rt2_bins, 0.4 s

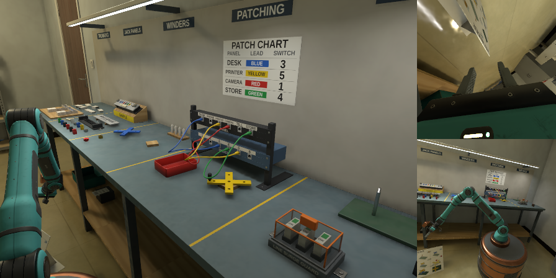R 799 531 428, 14 70 -70, -72 56 41, 49. Base. Camera -508 -619 1284, 95 7 -31, 7 -100 0

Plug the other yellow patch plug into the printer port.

0 135 152 72 137 139 146 140 128 128 128
